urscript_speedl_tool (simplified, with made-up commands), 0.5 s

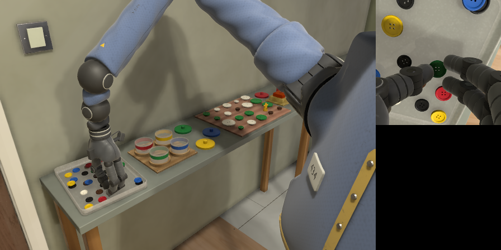R -265 582 773, 0 100 0, 79 0 -61, 11, tips 0 -17 176, 15 16 178, -15 16 178. Base. Camera 612, -1 44 90, 100 3 0

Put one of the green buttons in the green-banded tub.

speedl(in_tool([0.001, -0.001, 0.003, 0.00, 0.00, 0.00]), a=5)
rq_move(255)
set_thumb([0.000, 0.011, 0.000])
set_index([0.000, -0.009, 0.001])
set_middle([0.000, -0.004, 0.001])
set_base([0.000, 0.000, 0.000])
